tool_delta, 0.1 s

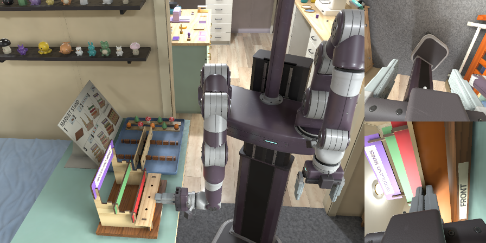R -134 985 833, -100 -1 9, -1 100 0, 6. L 379 742 625, 0 100 0, -100 0 9, 94. Base. Camera 1054, -2 59 81, 100 4 0

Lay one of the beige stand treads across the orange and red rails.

R500502500499500500514 L500500500500500500500 B500500500
